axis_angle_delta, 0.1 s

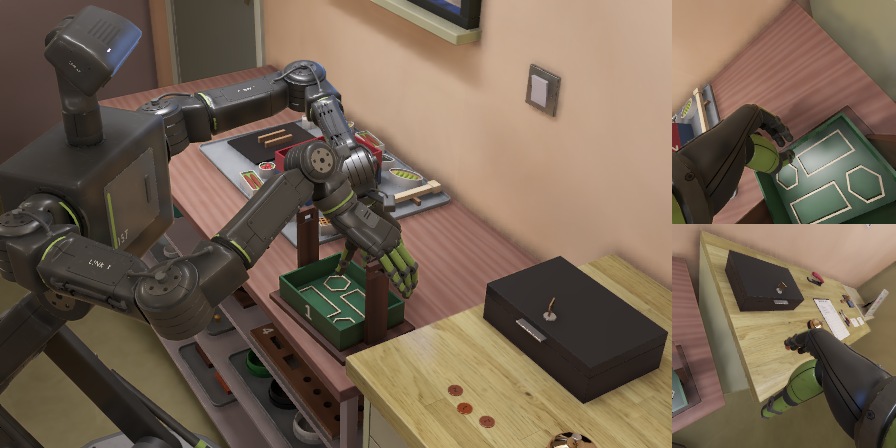R 559 -29 274, 0 0 -100, 100 0 0, 96, tips 15 -12 123, 21 106 124, 4 106 125, -13 107 122, -28 104 102. L 474 251 97, -19 -26 -95, -59 -74 32, 10, tips 15 -34 124, 24 -59 125, 6 -59 125, -10 -40 66, -21 -40 59. Base. Camera 874 -1146 1108, -27 80 -54, 95 33 0

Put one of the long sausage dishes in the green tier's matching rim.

right position: 0.0 0.0 0.0; rotation: 0.66 -0.73 0.18 0.1
left position: -0.2 0.5 0.1; rotation: 0.85 -0.52 0.00 0.4; gripper: 1.8; thumb: 0.0 0.7 0.0; index: 0.0 -0.7 0.0; middle: 0.1 -0.7 0.0; ring: 0.0 0.0 0.0; little: 0.0 0.0 0.0
base: 0.0 0.0 0.0
